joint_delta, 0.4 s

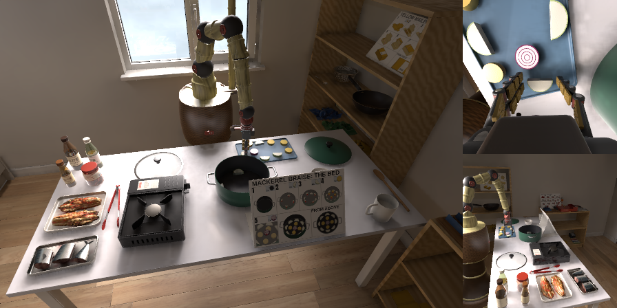R joints -28 19 45 104 1 12 -52, 408 200 35, 0 1 -100, 98 -21 0, 76. Torso joints 241. Base. Camera 1608 -87 1022, -76 13 -63, 17 99 -1

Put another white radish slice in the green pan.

R499505493505499498502479 B500500500
